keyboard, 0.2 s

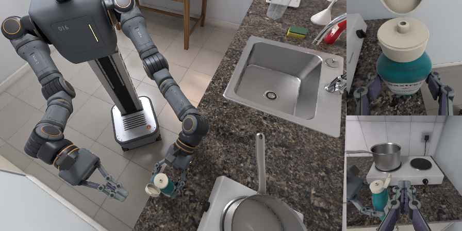R -158 443 37, 81 33 -49, -52 0 -85, 0. L -67 592 73, -47 57 -68, -82 0 57, 74. Camera 692, -5 86 50, 100 6 0

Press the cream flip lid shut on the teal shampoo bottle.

R> a1 r1 w1 L> w1 x18
